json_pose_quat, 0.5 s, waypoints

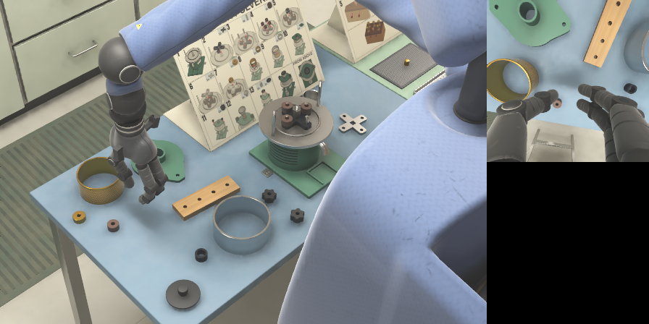R 758 92 104, -1 -1 -100, -96 -29 1, 34, tips 0 -29 177, 15 28 178, -15 27 178. Base. Camera -312 582 1360, 57 -41 -71, -58 -82 1
{"arm": {"position": [0.758, 0.092, 0.104], "rotation": [0.005, 0.804, -0.594, -0.002], "gripper": 0.034, "thumb": [0.000, -0.029, 0.177], "index": [0.015, 0.028, 0.178], "middle": [-0.015, 0.027, 0.178]}, "base": [0.000, 0.000, 0.000]}

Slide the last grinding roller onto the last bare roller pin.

{"arm": {"position": [0.765, 0.161, 0.054], "rotation": [0.001, 0.823, -0.568, 0.000], "gripper": 0.033, "thumb": [0.000, -0.028, 0.177], "index": [0.015, 0.027, 0.178], "middle": [-0.015, 0.028, 0.178]}, "base": [0.000, 0.000, 0.001]}
